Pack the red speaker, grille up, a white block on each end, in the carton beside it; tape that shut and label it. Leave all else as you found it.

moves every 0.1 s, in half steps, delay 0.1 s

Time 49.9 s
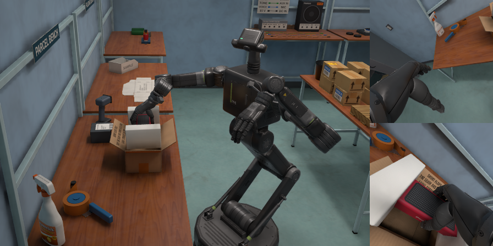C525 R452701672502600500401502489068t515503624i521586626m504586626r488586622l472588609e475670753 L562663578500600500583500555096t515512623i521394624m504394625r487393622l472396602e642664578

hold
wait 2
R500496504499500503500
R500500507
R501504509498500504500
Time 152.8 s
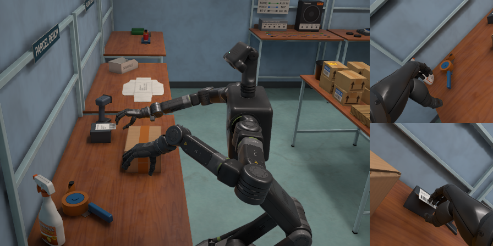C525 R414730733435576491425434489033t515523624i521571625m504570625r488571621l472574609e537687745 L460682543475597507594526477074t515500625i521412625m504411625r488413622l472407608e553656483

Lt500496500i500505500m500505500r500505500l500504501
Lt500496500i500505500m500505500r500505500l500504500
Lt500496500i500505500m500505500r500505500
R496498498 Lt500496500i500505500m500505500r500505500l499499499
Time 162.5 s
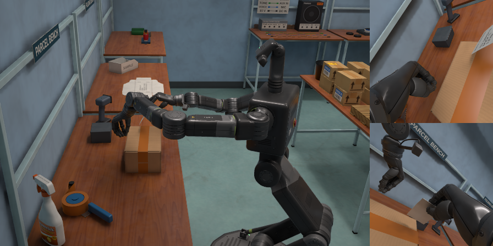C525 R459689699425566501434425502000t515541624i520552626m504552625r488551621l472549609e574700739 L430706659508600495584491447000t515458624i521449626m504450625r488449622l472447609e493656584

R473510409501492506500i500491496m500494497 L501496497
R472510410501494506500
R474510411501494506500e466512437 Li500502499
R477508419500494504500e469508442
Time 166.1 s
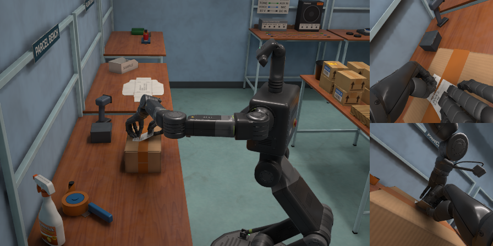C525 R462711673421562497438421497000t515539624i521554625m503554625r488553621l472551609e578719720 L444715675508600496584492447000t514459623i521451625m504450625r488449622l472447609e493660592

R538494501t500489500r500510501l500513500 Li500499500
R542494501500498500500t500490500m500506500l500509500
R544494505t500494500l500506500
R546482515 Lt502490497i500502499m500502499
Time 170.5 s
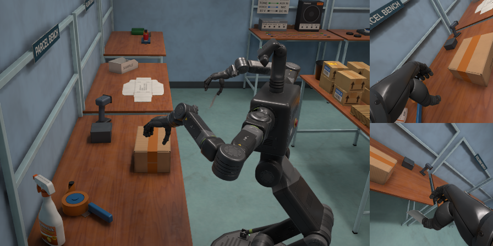C525 R544682754475597506407474525059t515510624i521584625m504584625r488584622l473586609e654654764 L474682605478596515579526445059t515491625i521416625m504416626r487416622l472413609e537656514

hold
Rt500499501
L497500499
Rt500499500
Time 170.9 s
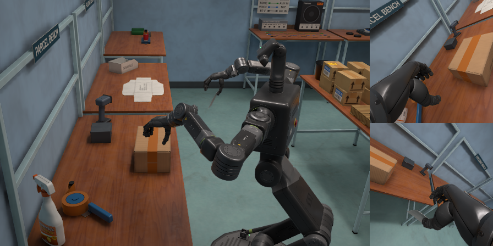C525 R544682754475597506407474525060t515509624i521584625m504584625r488584622l473586609e654654764 L474682605478596515579526445059t515491625i521416625m504416626r487416622l472413609e537656514

hold
L498500501
hold
hold
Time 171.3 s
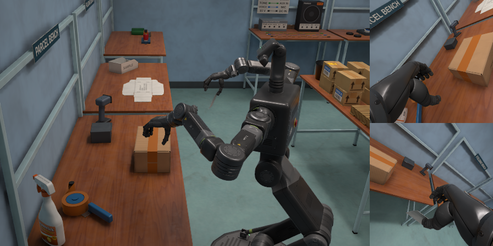C525 R544682754475597506407474525060t515508624i521584625m504584625r488584622l473586609e654655764 L473682605478597515579526445059t515491625i521416625m504416626r487416622l472413609e537656514

R472504472501498506500i500497500m500497500r500497500l500498500 L474518543496500493500t500498500i500503500m500503500r500503500l500503500
R445508444502496512500i500495500m500495500r500495500l500496500 L449534587492500486500t500496500i500505500m500505500r500505500l500505500
R423512426502492515500i500495500m500495500l500496500 L431548618487498482500t500496500i500505500m500505500r500505500l500505500e361482603
R418512429502492515500i500495500m500495500r500495500l500496500 L428550620487498482500t500496500i500505500m500505500r500505500l500505500e378482609
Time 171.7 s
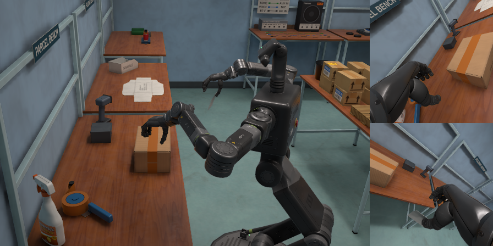C525 R540683749471595507408470524058t515508624i521581625m504581626r488581622l473584609e648660766 L470685612483598513580522444055t515489625i521419625m504419626r487418622l473417609e527655520

R426510427503492517500i500495500m500495500r500495500l500496500e400572507 L433546617488498484500t500496500i500505500m500505500r500505500l500505500
R431508424502492520500i500495500m500495500r500495500l500496500 L438544614488498484500t500496500i500505500m500506500r500505500l500505500
R432504426502492520500i500495500m500495500r500494500l500496500 L439542611489496485500t500496500i500505500m500506500r500505500l500505500
R431510424501492518500i500495500m500495500r500494500l500496500 L439544611489496485500t500495500i500504500m500506500r500505500l500505500
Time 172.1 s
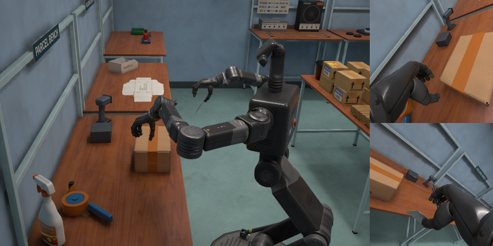C525 R523685735460591506410459518052t515508624i521575626m504575625r488575622l473579609e628676768 L456695635495600504583506444043t515484625i521425625m504426626r487424622l473423609e505652544

R428510423503492517500i500495500m500495500r500494500l500496500 L436546613489498485500t500495500i500504500m500506500r500505500l500505500
R428510423503492517500i500494500m500495500r500494500l500496500 L439542607489498485500t500495500i500504500m500506500r500505500l500505500
R429508425503492517500i500494500m500495500r500494500l500496500 L460528571494498490500t500495500i500504500m500506500r500505500l500505500
R432508426501492518500i500494500m500495500r500494500l500496500 Lt500495500i500504500m500506500r500505500l500505500
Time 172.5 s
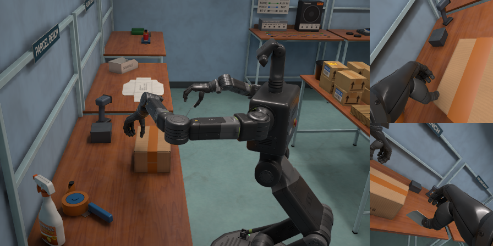C525 R509687720449586505415449513045t515508624i521569626m504569626r488568622l473574609e609689763 L445704657506600496583492445031t515478625i521431625m504433626r487431622l473429609e494655572

R433506423501492518500i500494500m500495500r500494500l500495500e427542454 L499496498501500502500t500494500i500504500m500506500r500505500l500505500
R434508420501492518500i500494500m500494500r500494500l500495500e430538450 Lt500494499i500504500m500506499r500505500l500505500
R430510422504492519500i500494500m500494500r500494500l500495500e432536447 Lt500494499i500504500m500506499r500505500l500505500
R428512426504492519500i500494500m500494500r500494499l500495500e437538442 Lt500495500i500504500m500505500r500505500l500505500
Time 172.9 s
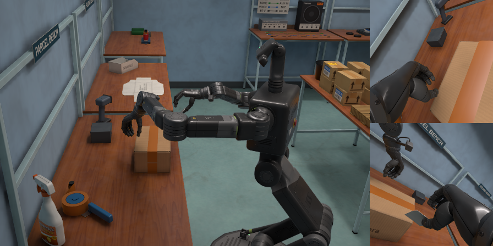C525 R494688705440580503421440508038t515508624i521561626m504562626r488560622l473568609e594697754 L443706660508600495584491446018t515472624i521436625m504441625r487437622l472436609e493655577

R429510428501492518500i500494500m500494500r500494499l500494500e442534439 Li500504500m500504500r500505500l500505500
R430508427501492518500i500494500m500494500r500495500l500494500e445530437 L503496501t500497500i500505500m500505500r500505500l500505500
R432508426501492518500i500495499m500494499l500494500e449526435 Lt499495500i500505500r500505500l500505500
R432510426501492518500t500510500i500498499m500500499r500496500l500491500e451524434 Li500505500r500505500l500505500
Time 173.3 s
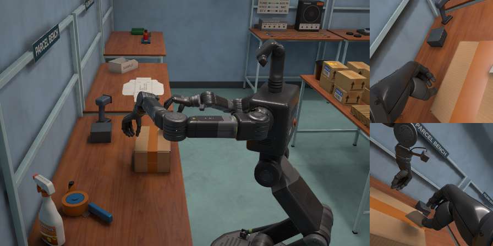C525 R479690691431572501428431503031t515508624i521554626m504554626r488553621l472561610e582704742 L442706660508600495584491446008t516467624i521441625m504447625r487443622l472442609e493655577

R430510427501492518500t501515499i500497498m500500499l500492500e453522430 Lt500495500i500505500r500504500
R435508431503494517500t501519498i499496498m500500499e457518433 Lt500495500i500505500
R458504455502496512500t501514498i499495498 Lt500495500i500504500
R486500483t500512498i499493498m500494499r500498500l500497500 Lt500499500i500501500
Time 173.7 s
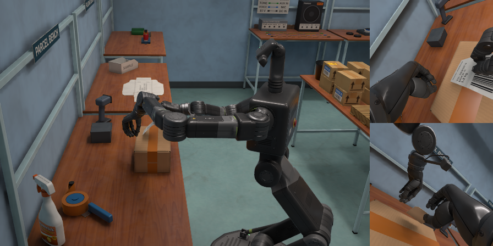C525 R465692676423564498436423498013t516522624i521549624m504553625r488549622l472551610e572708729 L443706660508600495584491446000t515461624i521447626m504449625r487449622l472447609e493655577

Rt500508498i500493498m500493499 Lt501489496i499507497m501503499
Rt500506499i500494498m500493499 Lt503476489i498514494m501507497
Rt500506499m500495499 Lt504473486i498516493m501507496
Rt500507499m500497500 Lt503482493i500511496m500504498
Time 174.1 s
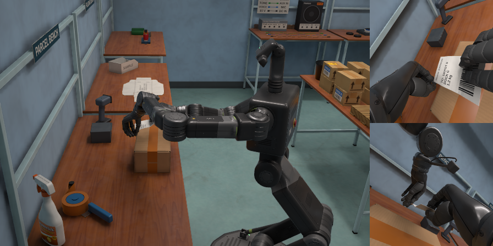C525 R463693674422562498438422498000t516532622i521543623m504546624r488547622l472549610e571709727 L443706660508600495584491446000t514457623i520449625m504451625r487449622l472447609e493655577

R503498501t501508499 L502498499t502492497i499507497m500502499
R514498501t501508498i499495498 L501498495t500502500i497500499m499500500
R526498501 L499498491i498501499
R534500503 L498498489
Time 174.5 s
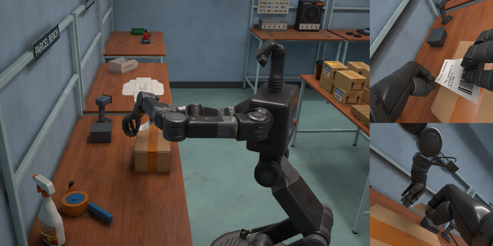C525 R463693674422562498438422498000t516533623i521544623m504545625r488547622l472548610e571709727 L442706659508600495584491446000t514456623i522449625m504450625r487449622l472447609e493655577

R532500503t500508498 L498496489i500502500
R520500502
R510498501 Lm501500500e500492500
L502498499m501501500
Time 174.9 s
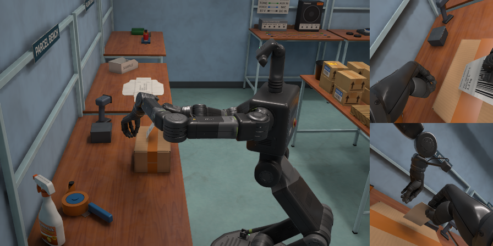C525 R468693674422562498438422498000t516533623i520544623m504545625r488547622l472548610e574711728 L442706657508600495584491446000t514457623i522448626m503450625r487449622l472447609e493655575

Rm500497498
hold
hold
Rm501498499
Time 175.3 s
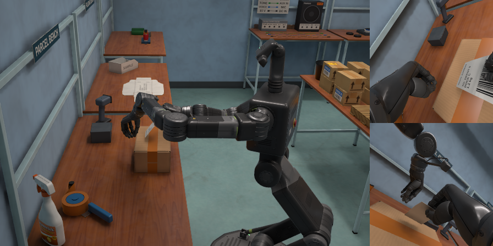C525 R468693674422562498438422498000t516533623i520544623m504545624r488547622l472548610e574711728 L442706657508600495584491446000t514458623i522449626m504451625r487449622l472447609e494654575

L504496502
L505496504
hold
hold
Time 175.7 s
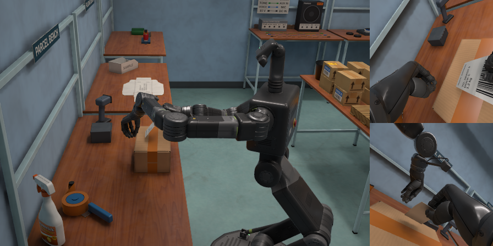C525 R469693674422562498438422498000t516533623i520544623m504545625r488547622l472548610e574711728 L442706657508600495584491446000t514458623i522449626m504451625r487449622l472447609e494654575

hold
R489506502498502501500
R476516502498504501500
R470522501 Li499502499
R475520501500504500500
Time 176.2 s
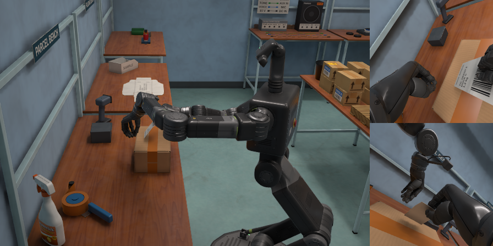C525 R466695675421562498438421499000t516533623i520544623m504545625r488547622l472548610e574711727 L442705658508600495584491446000t514458623i522449626m504451625r487449622l472447609e493654575

R487518501
R501518502 L506498503500502500500
R515520503 L517502518500516500500
R523522503e522512506 L530508536500532500500
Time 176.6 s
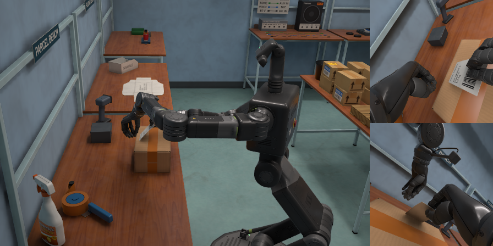C525 R462699675422562500438422500000t516533623i520544623m504545625r488547622l472548610e573713724 L442706658508600495583491446000t514458623i521449625m504451625r487449622l472447609e493654575

R524524502e522512506 L539512547500542500500
R523524503 L540512549501544502500
R522528501 L539512547501544502500
R519528501 L537512544500542500500
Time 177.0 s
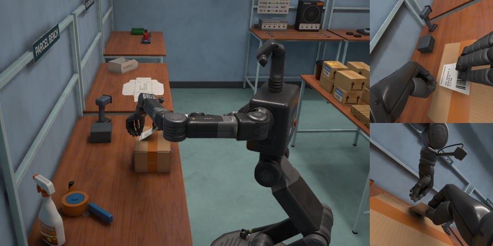C525 R466704675421562500438421500000t516533623i520544623m504545625r488547622l472548610e578716725 L448708665506600493568491427000t514458623i521449625m504451625r487449622l472447609e493656578

R516530500 L534514538500534500500
R514528501 L528518528500526500500
R510518501 L519520517500514500500
L514524508500506500500
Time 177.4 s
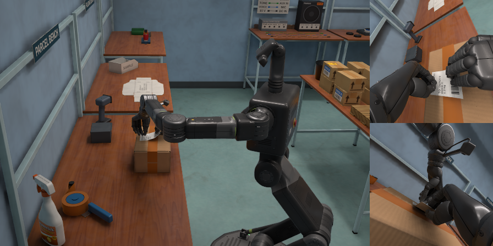C525 R469710675421562500438421500000t516533623i520544623m504545625r488547622l472548610e582719724 L454711673504600492548491413000t514458623i521449625m504451625r487449622l472447609e493660583

L511522503
L510516501
L511510498500500500500
L513510499i500501500
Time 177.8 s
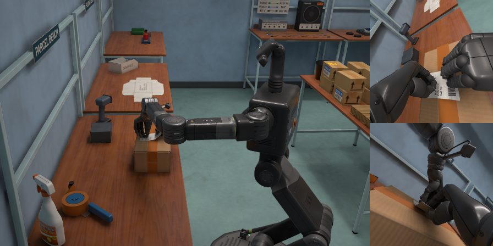C525 R470711675421562500438421500000t516533623i520544623m504545625r488547622l472548610e583720723 L456715674504600492546492412000t514458623i521449625m504451625r487449622l472447609e493662583

L515510498
L516512500
hold
L511512498
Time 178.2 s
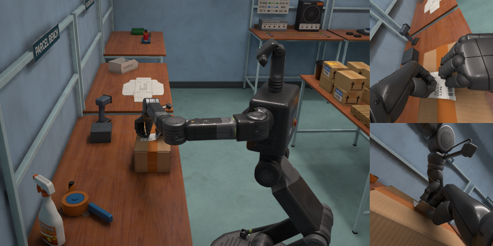C525 R470711675422562500438422500000t516533623i520544623m504545625r488547622l472548610e583720724 L457715674503600493546492411000t514458623i521450625m504451625r487449622l472447609e493662582

Lt501498500
Rt501509497 Lt501498499
hold
Lt500498499i501499500
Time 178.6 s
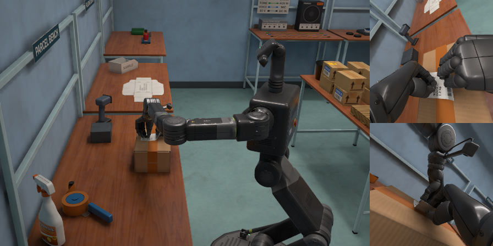C525 R470711675422562500438422500000t516533623i520544623m504545625r488547622l472548610e583720724 L457715674503600493546492411000t514459623i521450625m504451625r487449622l472447609e493662582

hold
R501496502
hold
R501496502
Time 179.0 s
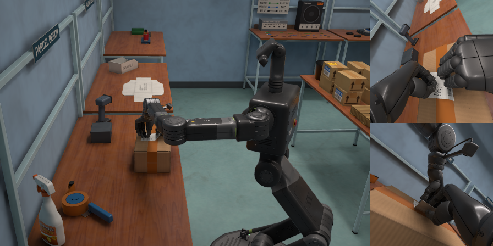C525 R470711675422562500438422500000t516533623i520544623m504545625r488547622l472548610e583720724 L457715674503600493546492411000t514459623i522450625m504451625r487449622l472447609e493662582

hold
hold
Rt501504499i500497499m500499499 L506512499497500495500
Rt500501500i500499500m500499500 L506512499498500492500
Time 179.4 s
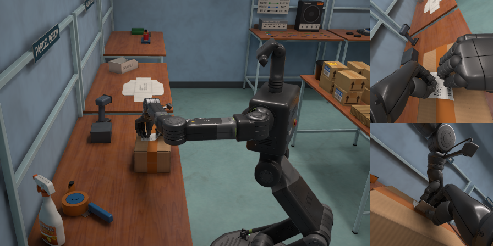C525 R470711675422562500438422500000t516533623i520544623m504545625r488547622l472548610e583720724 L457715674503600493546492411000t514459623i522450625m504451625r487449622l472447609e493662582

Rt500499500i500501500m500501500r500501500l500501500 L503514498498502489500
Rt500499500i500502500m500502500r500502500l500502500 L503514498499502491500
Rt500499499i500506501m500503500r500503500l500503500 L503512498499500494500
R503498501t500498500i500506501m500504501r500504500l500504500
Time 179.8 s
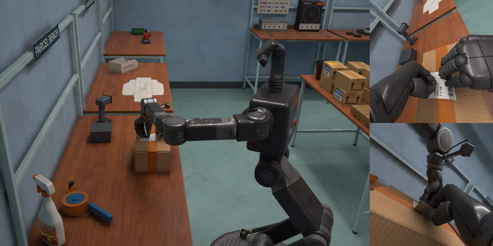C525 R470711675422562500438422500000t516530623i520544623m504546624r488548621l472549610e583720724 L457715674509599494545491411000t514459623i522450625m504451625r487449622l472447609e493663583

R507498500t500493500i500517501m500512500r500511500l499510500
R512498500t499491501i501518502m500516501r500515501l501511500
R514498501t499492501i501515501m500513500r500511500l500510500
R514496501t499495501r500506500l500507500
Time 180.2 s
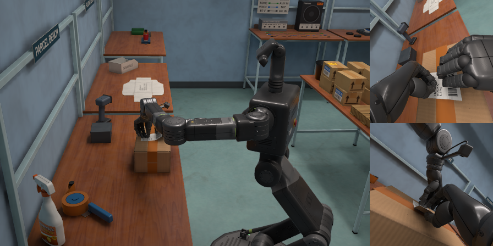C525 R470711675421562500438421500018t516523624i520556625m504557625r488559622l472559610e583720724 L457715674510599494545490411000t514459623i522451625m504452624r487449622l472447609e493663583

R517496502i500503500l500505500 L505512497t500498499
R517496502 L505512497
R514498501t498495500
Lt500498499
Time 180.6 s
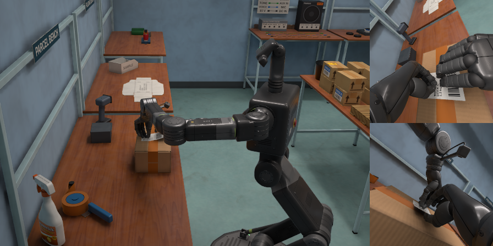C525 R472711675421562500438421500026t516522624i521564625m504564625r488565622l472566610e585721724 L458715674510599494545490411000t514460623i522451624m504452624r487449622l472447609e493663583

hold
hold
hold
hold
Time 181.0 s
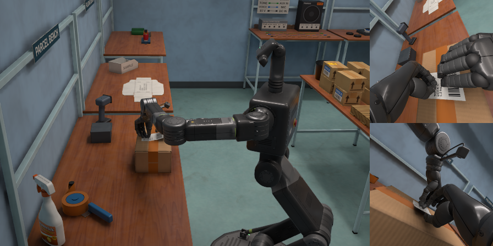C525 R473711675421561500439421500027t515522624i521564625m504564625r488565622l472567610e585721724 L458715674510599494545490411000t514460623i522451624m504452624r487449622l472447609e493663583

L501512497497500499500
R500500500
hold
Rt499497501
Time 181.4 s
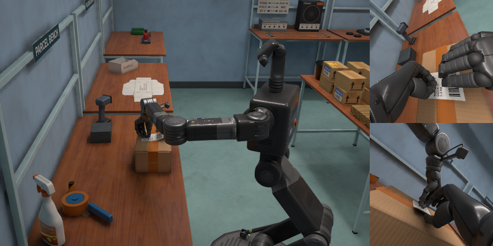C525 R473711675421562500438421500028t514521624i521564625m504564625r488565622l472567610e585721725 L458715674510599493545490411000t514460623i522451624m504452624r487449622l472447609e493663584

Rt499498501 Li500497501
Rt500498501
L500514496
R500500500499500498500 L500516496
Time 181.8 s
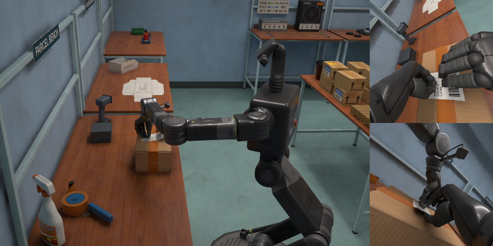C525 R473710675421562500438421500028t514521625i521564625m504564625r488565622l472567610e585721725 L458715674510599493545490411000t514460623i522451624m504452624r487449622l472447609e493663584

R500500500500500493500t500498500 L500518496i501497501
R500498500500500488500
R501498502502500483500e479474519 Lt500498499
R504498502501500478500t501498500
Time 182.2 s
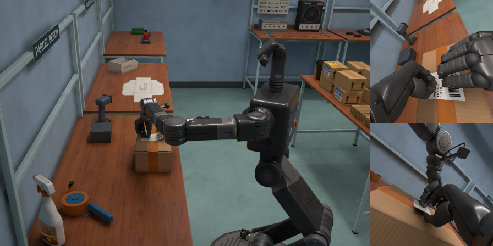C525 R474711675425566500434425500028t514521625i521564625m504564625r488565622l472567610e584719725 L458715674510599494545490411000t514460623i522452624m504453624r487449622l472447609e493663584

R505498501502500476500
R506500499501498474500
R506500499501498474500
R507500500500500477500t500498501
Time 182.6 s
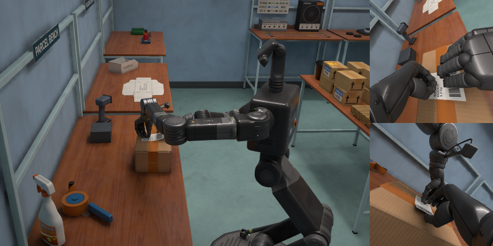C525 R475711675437577500423437499027t515522624i521564625m504564625r488565622l472567610e579714729 L458715674510599494545490411000t514461623i522452624m504453624r487449622l472447609e493663584

R507500500500500479500
R507500500501500481500
R507500500501500486500
hold
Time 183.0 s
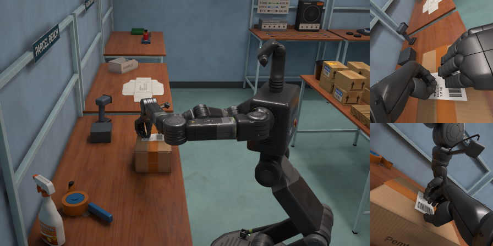C525 R477712675448586500414448499027t515522625i521564625m504564625r488565622l472567610e575710730 L458715674510599494545490411000t514461623i522452624m504453624r487449622l472447609e493663584

hold
hold
R520496502 L499514494
R540494502499500503500t500497500 L499510494497500502500
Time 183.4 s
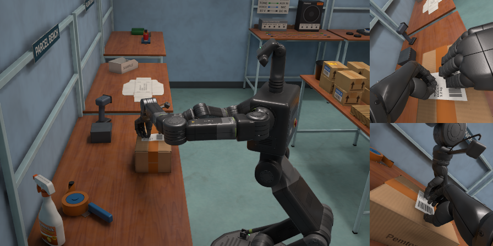C525 R477712675450586500414450499027t515522625i521564625m504564625r488565622l472567610e574709730 L458715674510599494545490411000t514461623i522452624m504453624r487449622l472447609e493663584

R561498502499498510500e544518525 L494510494
R571504499498496517500t500501499 L490508494
R573514499498496524500t500504499 L487508494
R566524499497498527500t500506499 L488508495
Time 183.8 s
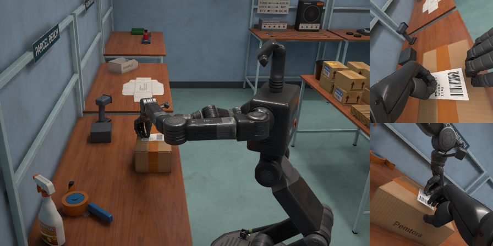C525 R489712675443582499418443498029t515520625i521564625m504564625r488565622l472567610e582712734 L456715674509599493545490411000t514460623i522452624m504452624r487449622l472447609e493663584

R550542499497498532500t500506500 L491508496
R531556498497498534500t500505500e595552485
R508558498499498531500t500505500e575544473 Le500496500
R494552497500500523500t500503500e550536467 L500508496
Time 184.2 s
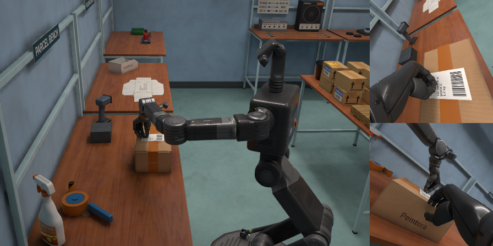C525 R497720675427568497432427498022t515527624i521564625m504564625r488565622l472567610e600722734 L455715674509599493545490411000t514460622i522452624m504452624r487449622l472447609e493663585

R478532499499500514500e518520471 L507508496
R474520499e496510481 L517510497
R479506500501500502500e488502491 L527510498
Re494500497 L534510499
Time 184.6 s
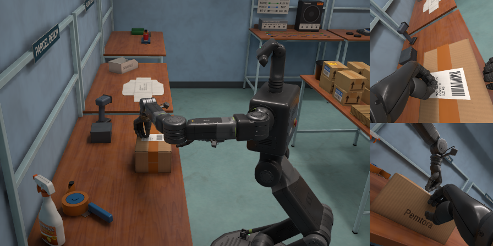C525 R493726675421562496438421498019t515529624i521564625m504563624r488565622l472567610e606727729 L456715674508599493545490411000t514460622i522451624m504452624r487449622l472447609e493662584

L534510499t500498500
Rm500503502 L532510500
Rm499504502 L532510500i500498501
L532510500
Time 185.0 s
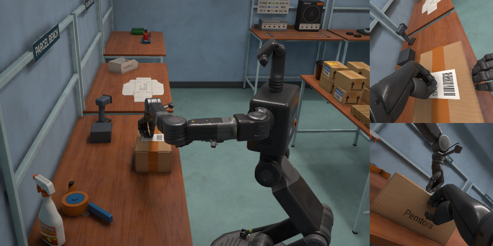C525 R493726675421561497439421498019t515529624i521564625m504562625r488565622l472567610e605727728 L462715674508599493545490411000t514460623i522451624m504452624r487449622l472447609e493662582

Rm499504501 L531510498
Rm500504501 L531510498
Rm500505501 L532512500
L532512500
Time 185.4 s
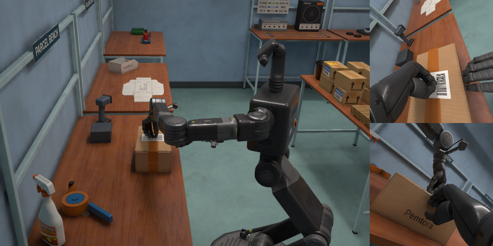C525 R493726674421561497439421498019t515529624i521564625m504563625r488565622l472567610e605727728 L467715674508599493545490411000t514460623i522451625m504451625r487449622l472447609e493661580

L532512500
Rm500505502 L531512498
L534512499
Rm500506502 L531512498
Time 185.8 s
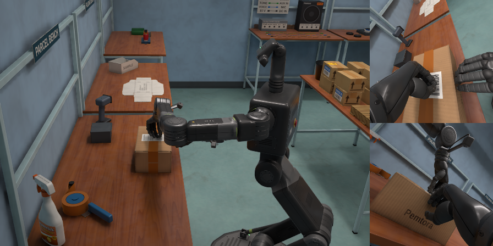C525 R493726675421561497439421498019t515529624i521564625m504563625r488565622l472567610e605727728 L473715675508599493545490411000t514460623i522451625m504452624r487449622l472447609e493661579

L522512499
hold
hold
R496498500 L506492494
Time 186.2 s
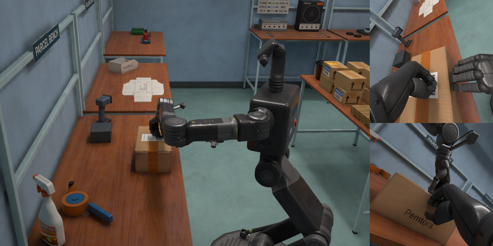C525 R493726675421561497439421498020t515529624i521564625m504563625r488565622l472567610e606727728 L476715675508599493545490411000t514460623i522451625m504452624r487449622l472447609e493661579

R494498501 L506472487e500480488
R487498501 L504454467t500498499e504472470
R484498500m499505501 L501446446i500501500e509472447
R478496499 L504446431t500498500e513476435
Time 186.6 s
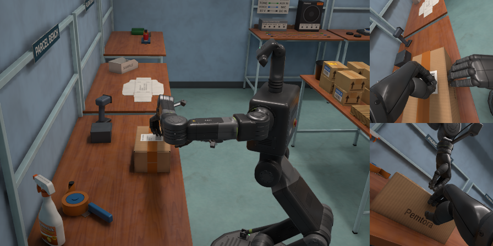C525 R492726675421562497438421498020t515529624i521564625m504565626r488565622l472567610e605727728 L476710671509599492545489411000t514459623i522449626m504451625r487449622l472447609e493658576

R476496498 L505452428
R472496500m500503501 L504464451
R472498500
R472498500 Li499502499
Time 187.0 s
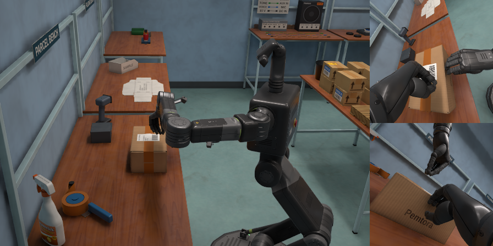C525 R487726674421562497438421498021t515529624i521564625m503566626r488565622l472567610e601727727 L477702659509599493545489411000t514459623i522449626m504451625r487449622l472447609e496655564

R472498500m500502500 Lt500498499
R472498500
R474498499 Lt500497500
R484498500m501502501
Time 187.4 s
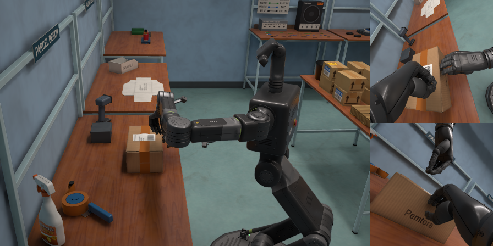C525 R481726674421562497438421498020t515529624i521564625m504565625r488565622l472567610e597726725 L477702659509599492545489411000t514459623i521449625m504451625r487449622l472447609e496654564

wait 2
R502500499
Rm500501500
R517498502t500494500i500506500m500508500r500506500l500506500 L500488484503496501500t500501500i500499500m500497500r500497500l499497501
R543496507499500498500t500489500i500511500m500514500r500511500l500511500e526498522 L500470456506488506500t499514501i501486502m499488501r500490501l496486502
